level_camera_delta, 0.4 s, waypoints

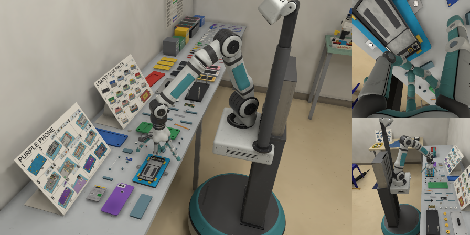R -71 983 1133, 1 100 1, 31 -1 95, 8, tips 0 -12 133, 101 -33 138, 8 10 133, -7 10 132, -106 -34 135. Base. Camera 1033, 0 57 82, 100 -1 0

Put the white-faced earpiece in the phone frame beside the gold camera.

R495516480499502501496t500502498i501500499m498499499r501498499l500500500 B500500500
